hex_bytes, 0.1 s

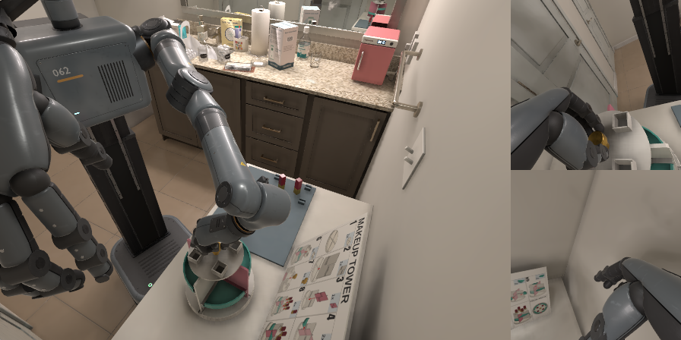R -142 191 153, 15 97 18, 24 14 -96, 96, tips 17 -13 122, 29 106 123, 6 107 125, -18 107 121. L -80 559 345, -3 100 7, 100 3 -1, 17, tips 16 -28 123, 25 -61 125, 6 -63 124, -14 -43 56. Camera 769, 2 68 74, 100 -3 0

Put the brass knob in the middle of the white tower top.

8008008008008008000008008008008008008008008008008008008007FB8027F8800800800F7C7E28DB86680D77584080079F82E800800800
